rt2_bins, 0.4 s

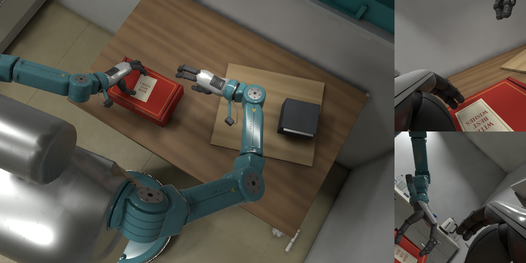R 471 -149 193, 5 74 -67, 4 67 74, 60, tips 15 9 124, 21 84 125, 4 84 125. L 437 24 102, 17 -43 -89, -97 11 -23, 59, tips 15 -10 124, 21 -84 125, 4 -85 125. Base. Camera 34 -368 1328, 25 11 -96, 38 -92 0

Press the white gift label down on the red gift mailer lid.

0 128 128 128 128 128 128 94 128 128 128 128 128 128 128 128 128 128 129 134 128 128 128 87 128 129 129 128 128 128 128 128 128 128 128 128
